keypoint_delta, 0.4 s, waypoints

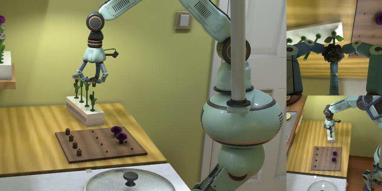R -179 476 1722, 0 100 0, -17 0 -99, 40, tips 0 -30 133, 24 12 132, -23 13 132. Base. Camera 661, 2 29 96, 100 -6 0

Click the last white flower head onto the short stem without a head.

R499523499497500486502500515t500508496i489494495m510495495 B500500500
